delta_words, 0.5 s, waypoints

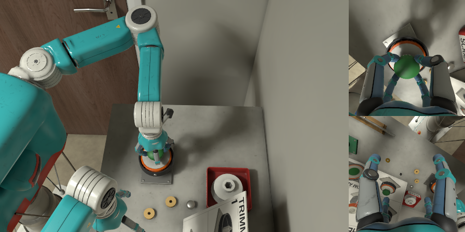R -170 800 223, 0 100 0, 36 0 93, 126, tips 0 -73 123, 72 0 123, 0 72 123, -72 0 123. L -94 953 484, 0 100 1, 98 0 20, 46, tips 0 30 123, 30 0 123, 0 -30 122, -30 0 123. Camera 1830, -3 84 54, 100 4 0

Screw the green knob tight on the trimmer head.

R right 0 tipaway 0 L right 0 tipnear 1 cw 69 tipleft 1 close 15t500479491i470500486m500529487r530500485
